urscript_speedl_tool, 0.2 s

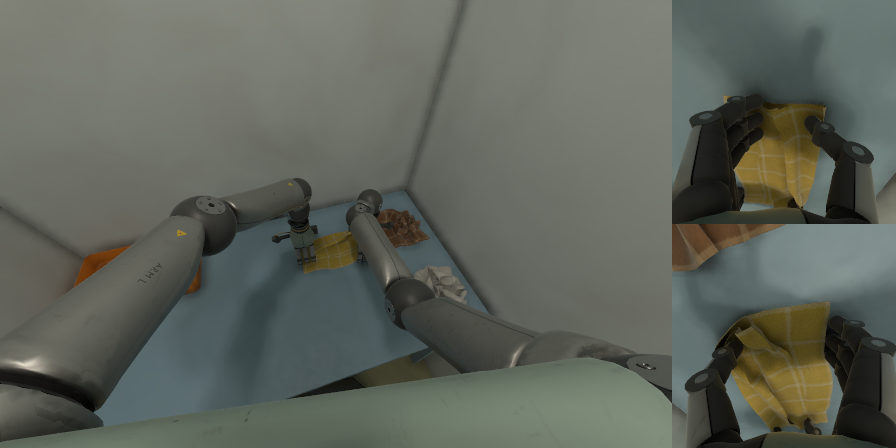R 98 771 504, -2 100 -1, 14 0 -99, 99, tips 0 -59 146, 23 59 147, 0 57 147, -23 58 148. L -112 764 471, 1 100 -1, -24 2 97, 47, tips 0 33 145, 23 -32 147, 0 -32 147, -23 -32 147. Base. Head -7 52. Camera 1589, 0 79 62, 100 0 0

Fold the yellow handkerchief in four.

speedl(in_tool([0.002, -0.005, -0.012, -0.03, 0.02, 0.00]), a=5) # right
rq_move(81) # right
set_thumb([0.000, 0.006, -0.001]) # right
set_index([0.000, -0.008, 0.001]) # right
set_middle([0.000, -0.005, 0.000]) # right
set_ring([0.000, -0.005, 0.000]) # right
speedl(in_tool([-0.006, -0.029, -0.009, -0.04, -0.01, 0.04]), a=5) # left
rq_move(168) # left
set_thumb([0.000, -0.004, 0.000]) # left
set_index([0.000, 0.018, 0.000]) # left
set_middle([0.000, 0.015, 0.000]) # left
set_ring([0.000, 0.018, 0.000]) # left
set_base([0.000, 0.000, 0.00])
set_head([0.00, 0.00])
